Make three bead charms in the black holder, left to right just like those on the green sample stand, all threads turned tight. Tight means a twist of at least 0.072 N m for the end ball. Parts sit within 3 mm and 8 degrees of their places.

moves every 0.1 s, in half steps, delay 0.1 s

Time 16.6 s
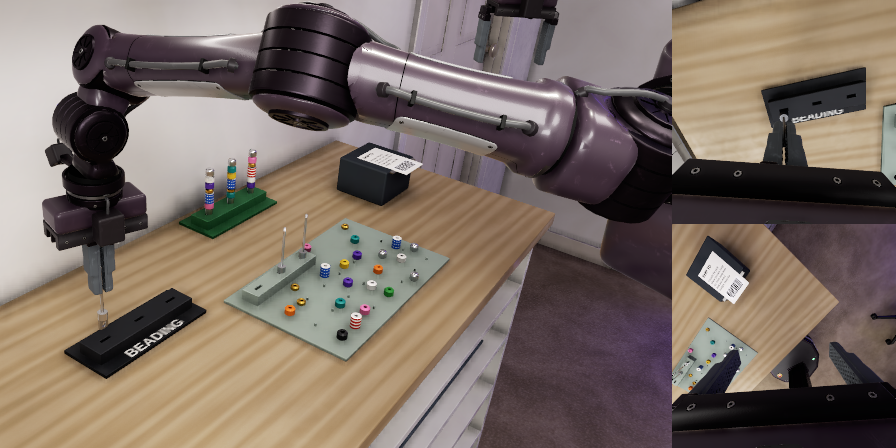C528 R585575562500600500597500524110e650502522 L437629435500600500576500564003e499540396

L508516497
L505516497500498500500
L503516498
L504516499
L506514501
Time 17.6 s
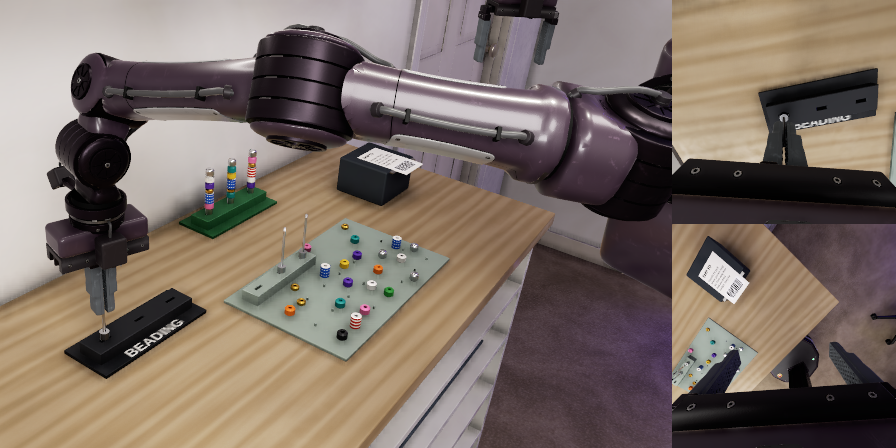C528 R585575562500600500597500524110e651502522 L438637435500600500575500566003e498545395

hold
hold
L503496498500500500520
hold
hold
hold
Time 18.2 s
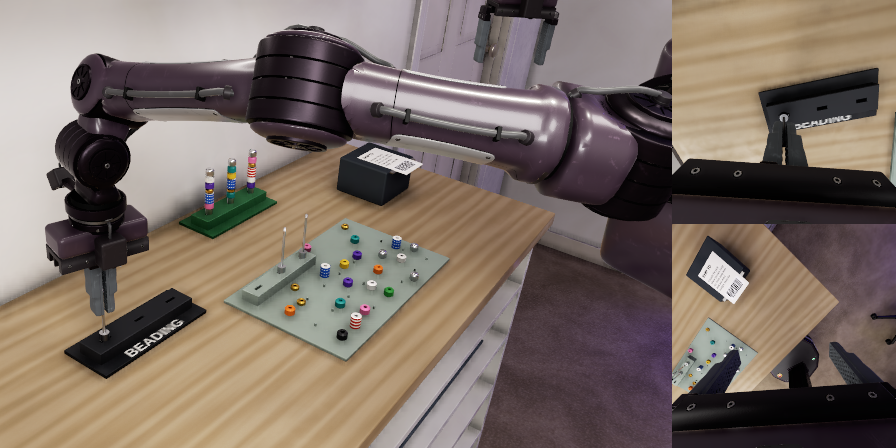C528 R585575562500600500597500524110e651502522 L438637435500600500576500566010e498545396

hold
hold
L504498499
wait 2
L504464499
L508430502
L521414513
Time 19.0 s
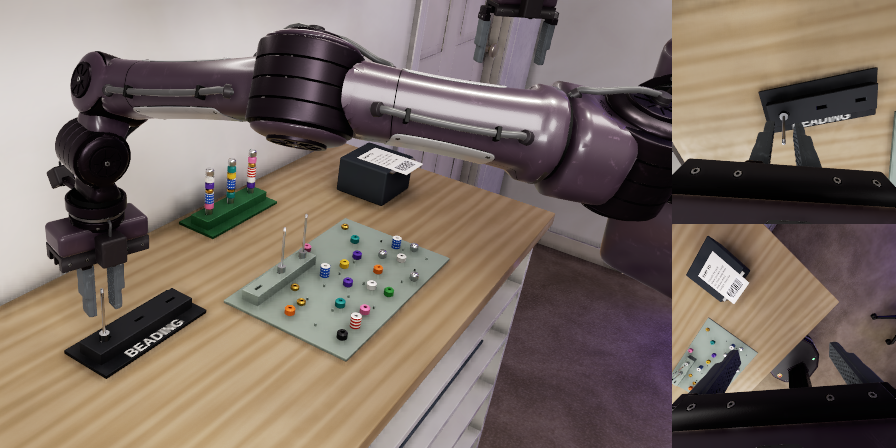C528 R585575562500600500597500524110e651502522 L438635435500600500575500566023e498544395

L538418528500502500500
L558444551
L572476565498504501500e503482512
L579494572e502486518
L582498573500504500500
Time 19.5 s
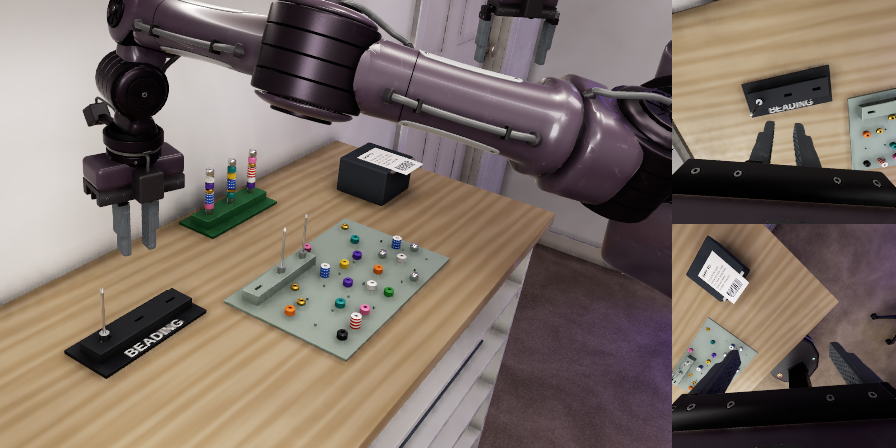C528 R585575562500600500597500524110e650502522 L449618445499600500577500564023e500536392

L581498571
L581498571502504499500e502488539
L582496573e506478549
L581496571499504498500e508482555
L581498571499504498500
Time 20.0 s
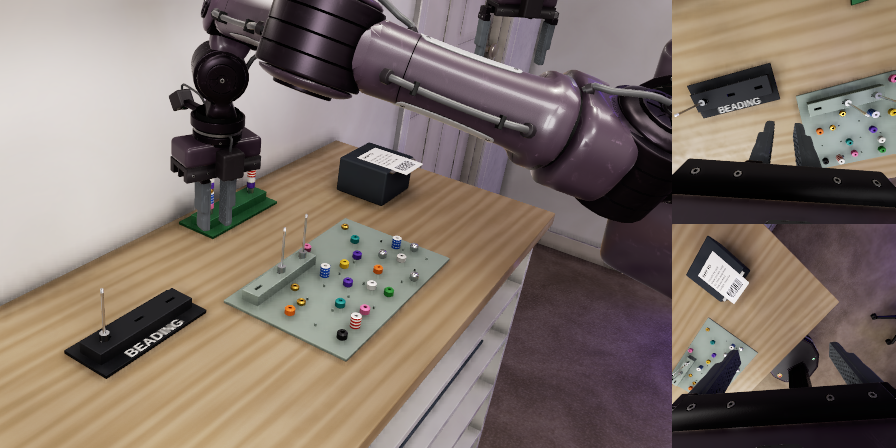C528 R585575562500600500597500524110e650502522 L471618466499600500579500562023e501532399

L581500571500504500500
L576500567e513490559
L565504558502502499500e517484558
L539520534e510498541
L517536511500502500500
